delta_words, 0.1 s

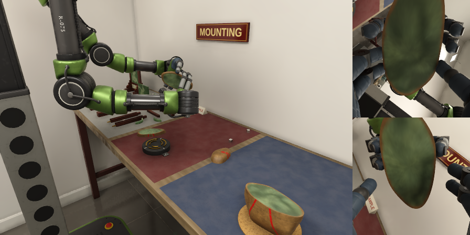R 7 243 950, 5 -26 96, 49 -83 -25, 91, tips 0 -55 145, 12 54 147, -12 53 147. L -20 218 976, -6 26 -96, 49 -84 -26, 61, tips 0 38 145, 12 -40 147, -12 -39 147. Base. Camera 480, -1 38 93, 100 4 0

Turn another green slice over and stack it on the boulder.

R right 1 up 3 away 10 tipaway 0 open 1t500499500i500501500m500500500 L up 1 tipaway 0 close 15t500477495i500520497m500519497 B500500500
